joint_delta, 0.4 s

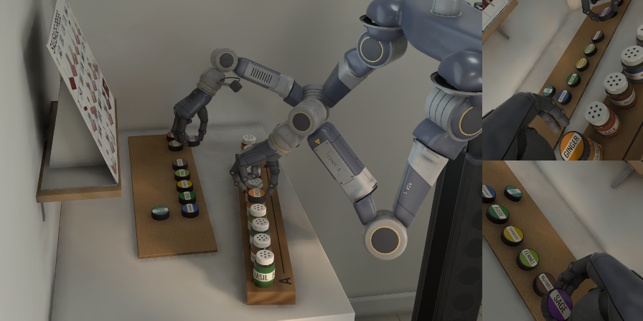R joints 50 44 -41 82 47 -81 -26, 561 -320 940, 1 0 -100, 91 41 0, 35, tips 16 19 124, 24 70 125, 6 69 125, -10 42 56, -22 42 51. L joints 9 30 -34 112 20 -98 4, 453 33 982, 0 0 -100, -83 55 0, 48, tips 15 -13 124, 24 -77 125, 6 -76 125, -10 -42 57, -22 -41 51. Torso joints 611. Base. Camera 759 1364 1772, -18 -87 -47, -98 18 3

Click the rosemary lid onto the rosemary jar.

R521439484707445393630485t503540485i498480494m500479491r500500500l501499500 L448594518371520541518508t500503500i499494500m500494501r500502507l501502506
